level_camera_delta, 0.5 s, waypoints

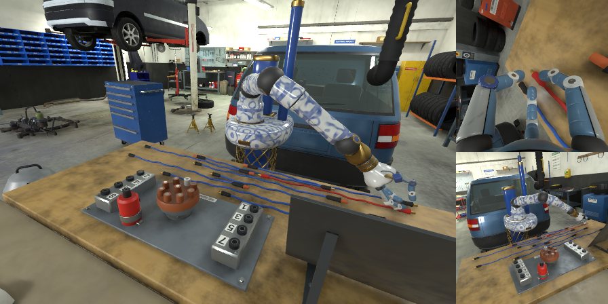R 573 385 542, 70 63 -34, -56 78 29, 28, tips 0 -22 146, 19 11 146, -19 11 147. Base. Camera 432, 1 39 92, 100 -3 0

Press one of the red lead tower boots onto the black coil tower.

R506512502501496502499t500500500i501499500m500500499 B500500500
